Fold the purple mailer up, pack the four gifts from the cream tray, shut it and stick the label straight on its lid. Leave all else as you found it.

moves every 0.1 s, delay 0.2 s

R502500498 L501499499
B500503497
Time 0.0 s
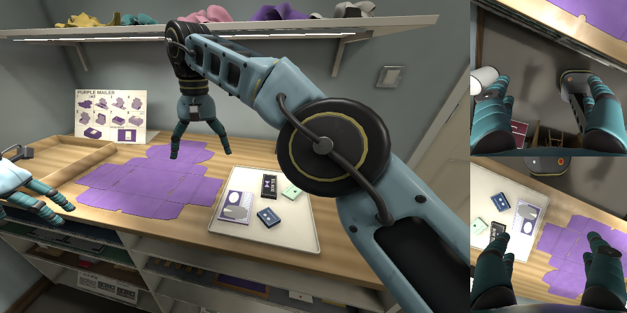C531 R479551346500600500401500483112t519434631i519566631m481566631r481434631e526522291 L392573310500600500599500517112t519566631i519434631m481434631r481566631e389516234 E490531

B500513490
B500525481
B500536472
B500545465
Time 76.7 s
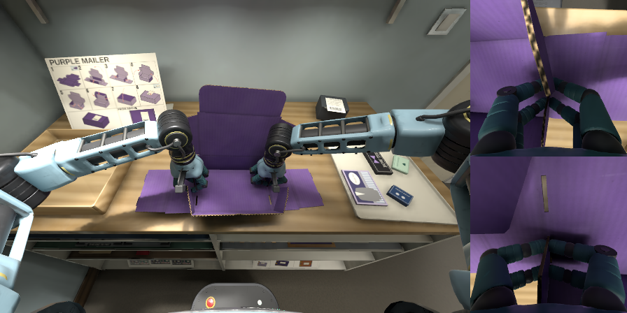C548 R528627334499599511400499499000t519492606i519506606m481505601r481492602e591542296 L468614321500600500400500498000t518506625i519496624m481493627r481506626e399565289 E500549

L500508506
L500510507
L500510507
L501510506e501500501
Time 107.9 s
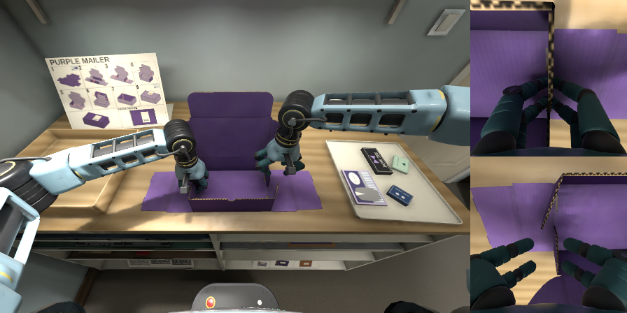C548 R534605329496600502400496499036t519474611i519526611m481526610r481474610e597534291 L468623326501600501400501498000t519506628i519497629m481496629r481505629e400568289 E500549

R550501493498499517500t500502499i500498499m500498499r500502499
R547516497498499525500t500504498i500493497m500493497r500507497
R546531500499500529500t500506499i500493499m500494499r500506499
R545539501500501528500
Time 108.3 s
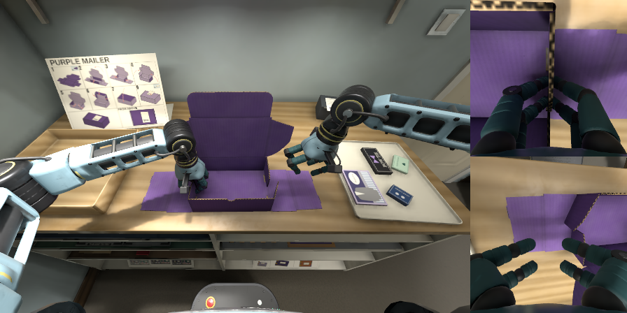C548 R551602326479598500402479498032t519476610i519524610m481524610r481477610e614539275 L468623326501600501400501498000t519507629i519496629m481495630r481505630e400568290 E500549

R536544501500501520500t500505500i500495500m500496500r500504500
R526543500t500504498i500494497m500494497r500506497
R514531500t500501500i500499500m500499500r500501500
R506516500t500503498i500495497m500495497r500505497
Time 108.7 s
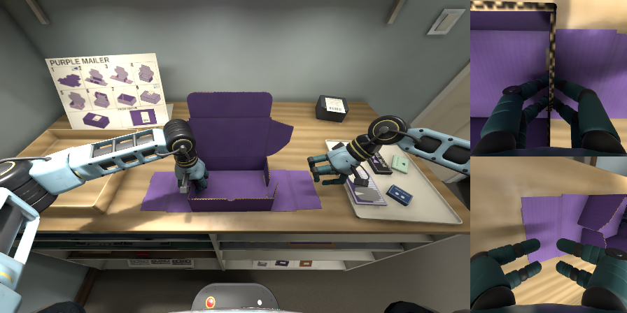C548 R564615326451587499413451499018t519483609i519517609m481517609r481483609e623550261 L467623326500600502400500498000t519508629i519496629m481495630r481506630e400568290 E500549

Rt500500501i500501502m500501502r500499502
hold
Ri500502502m500502502r500498502
hold
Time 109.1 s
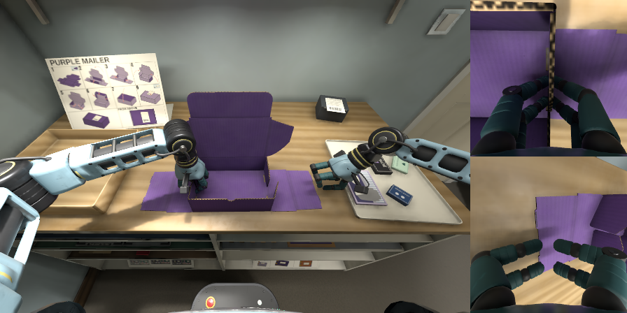C548 R567621326450587499413450499014t519484609i519515609m481515609r481485609e624552260 L468623326500600502400500498000t519508629i519496629m481495630r481506630e400568290 E500549

R500505501i500501500
R500513501e499500503
R500518501e499501505
R498518501e499501506
R496515500e499501505
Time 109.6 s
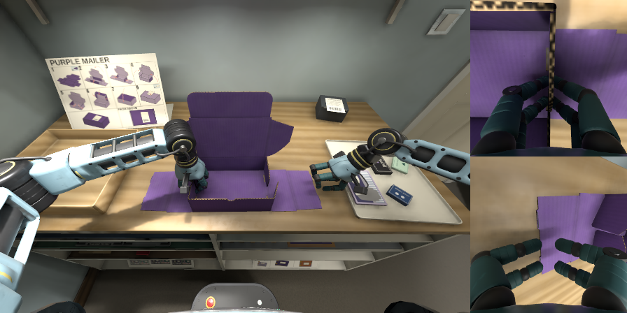C548 R567622326450587499413450499015t519484609i519516609m481516609r481484609e624552260 L468623326500600502400500498000t519508629i519496629m481495630r481506630e400568290 E500549

R493508500e498501504
R491504500e499500504
R490501500e498500503
R490501500e498500503
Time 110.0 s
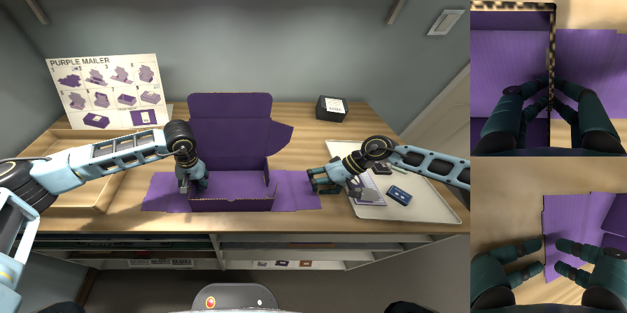C548 R566628326450587499413450499016t519484609i519516609m481516609r481484609e623553262 L468623326500600502400500498000t519508629i519496629m481495630r481506630e400568290 E500549

R489500500e498500504
R491498500500500505500e500501501
R492495500500500512500e501504496
R493492500500500520500e503506493
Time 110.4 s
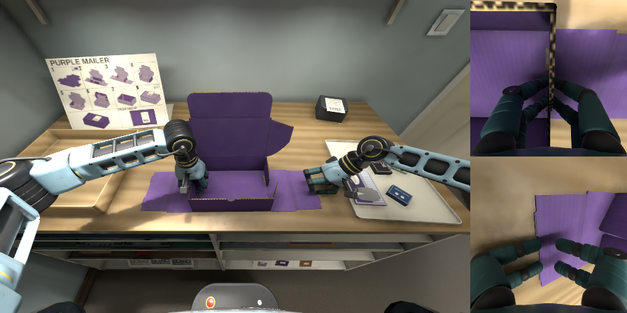C548 R564627327450587500413450499017t519483609i519516609m481516609r481483609e622553263 L467623327500600502400500498000t519508629i519496629m481495630r481506630e399568290 E500549

R494489500500500525500t500502499i500498499m500498499r500503499
R493485501500500525500t500505497i500495497m500496497r500507496
R490481501500500522500
R486479501500500515500m500497499r500506498
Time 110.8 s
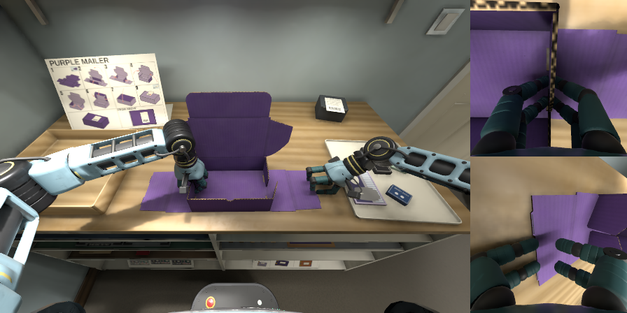C548 R563625326436576499424436499020t519480610i519516609m481516609r481480610e622554261 L467623326500600501400500498000t519508629i519496629m481495630r481507630e399568289 E500549

R482478500500500506500
R481482500500500500500m500499500r500503500
Rt500502500i500499499m500499499r500504499
Rt500501501i500499500r500503500
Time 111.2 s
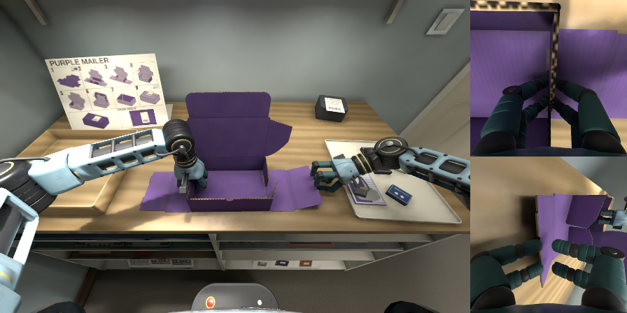C548 R560616326423564499436423499010t519486606i519512606m481512607r481486606e623554259 L467623327500600502400500498000t519508629i519496629m481495630r481507630e399568290 E500549

Rt500499502i500501501m500501501r500501502
Ri500502501m500502501r500498502
Rt500497503i500503502m500503502r500497503
R492502501500500500500t500496503
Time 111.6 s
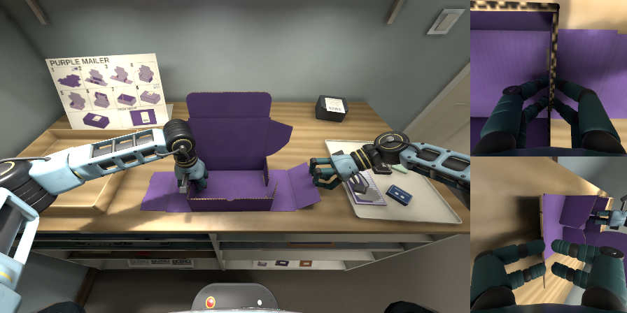C548 R559614326424565499435424499006t519489606i519511607m481512607r481489605e623554259 L467623327500600502400500498000t519508629i519496629m481495630r481507630e399568290 E500549

R485498500500500496500i500502501m500502501r500497503
R476496500501500491500
R466498499500500486500r500497503
R459503499500500483500r500496503
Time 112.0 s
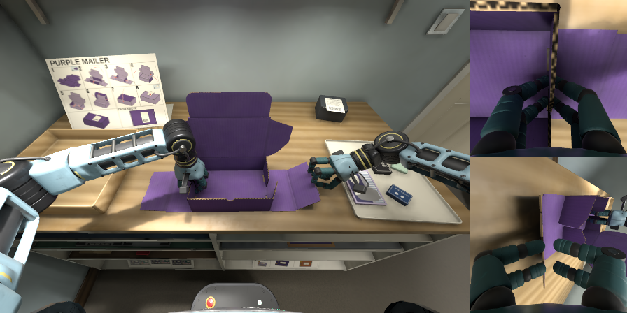C548 R558614327424565499435424499009t519488606i519514608m481514608r481488606e623554259 L467623327500600502400500498000t519508629i519496629m481495630r481507630e399568290 E500549

R456509499500500481500i500501501m500501501
R459514499500500481500t500495504i500497500m500496500r500497504
R477516500501500479500t500494504i500493498m500493498r500504499e486485526
R497514501501501478500t500497503i500491497m500491497r500507498
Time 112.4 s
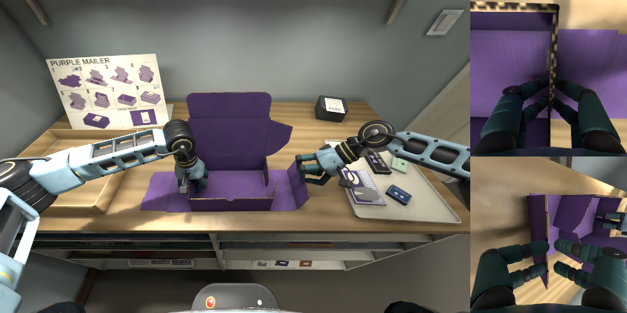C548 R548611327438578499422438499004t519495603i519514608m481515608r481487607e621550265 L467623327500600502400500498000t519508629i519496629m481495630r481507630e400568290 E500549

R510507501502501477500t500502500m500494498
R514506500501501478500t500503499i500495498
R510505501501500484500
hold
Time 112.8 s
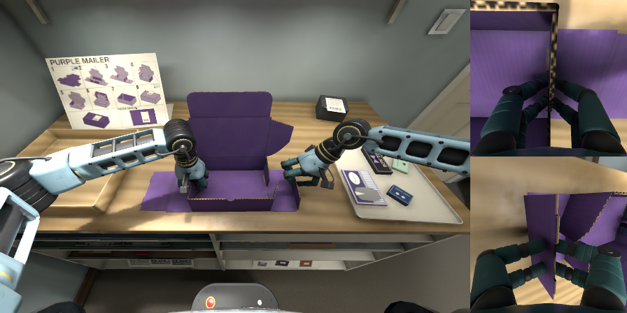C548 R545615326460591499409460499003t519490606i519509608m481509608r481490607e617545273 L468623327500600502400500498000t519508629i519496629m481495630r481507630e400568290 E500549

R502502501m500498499
Rr500501501
hold
hold
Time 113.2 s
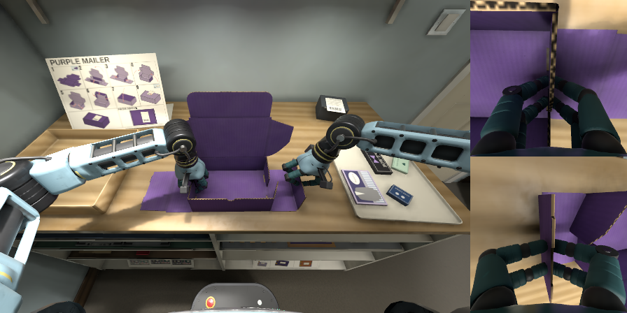C548 R548617326472596500404472498000t519492606i519508607m481508607r481492606e616543275 L468623327500600502400500498000t519508629i519496629m481495630r481507630e400568290 E500549

R494489500500500497500
R487477500500500494500
R476468500500500489500
R468467500500500484500t500501499
